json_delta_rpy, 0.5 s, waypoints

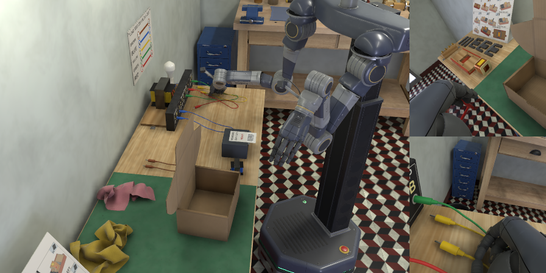R 324 -620 0, 30 -29 -91, -70 -72 0, 0, tips 18 38 106, 19 52 108, 7 44 65, -10 42 58, -22 41 52. L 448 302 306, 13 -17 -98, -78 -63 0, 96, tips 15 12 123, 21 -106 124, 4 -106 125, -13 -107 122, -28 -104 102. Base. Camera 1038 1193 1089, -29 -77 -57, -93 36 -1

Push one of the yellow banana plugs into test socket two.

{"right": {"position": {"x": 0.0, "y": 0.1, "z": 0.1}, "rotation": {"roll": -0.1, "pitch": 0.0, "yaw": 0.0}, "grip": 0.10, "thumb": {"thumb_x": -0.1, "thumb_y": -8.3, "thumb_z": 0.7}, "index": {"index_x": -1.0, "index_y": 12.0, "index_z": 0.0}, "middle": {"middle_x": -0.2, "middle_y": -0.8, "middle_z": 9.7}, "ring": {"ring_x": 0.1, "ring_y": -2.1, "ring_z": 8.5}, "little": {"little_x": 0.0, "little_y": -2.1, "little_z": 7.0}}, "left": {"position": {"x": 0.0, "y": 0.1, "z": -0.1}, "rotation": {"roll": 0.3, "pitch": -0.3, "yaw": 0.0}}, "base": {"forward": 0.3, "left": -0.1, "turn_left": 0.0}}
